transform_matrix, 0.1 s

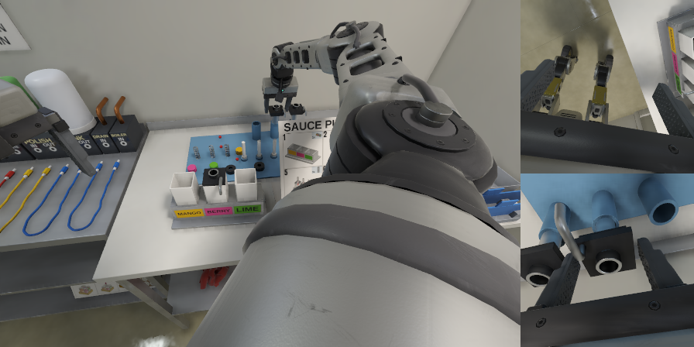R 386 -737 138, 19 -24 -95, 80 60 0, 65. L 396 -78 335, 0 0 -100, 0 -100 0, 110. Base. Head -61 46. Camera 80 -70 541, 34 -61 -72, -87 -49 0
right matrix: -0.574 0.797 0.185 0.386 0.760 0.603 -0.243 -0.737 -0.305 0.001 -0.952 0.138; gripper: 0.065
left matrix: 1.000 0.002 0.001 0.396 0.002 -1.000 -0.001 -0.078 0.001 0.001 -1.000 0.335; gripper: 0.110
base: 0.000 0.000 0.000
head: -1.057 0.798

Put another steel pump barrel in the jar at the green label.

right matrix: -0.574 0.798 0.187 0.385 0.759 0.603 -0.246 -0.737 -0.309 0.001 -0.951 0.138
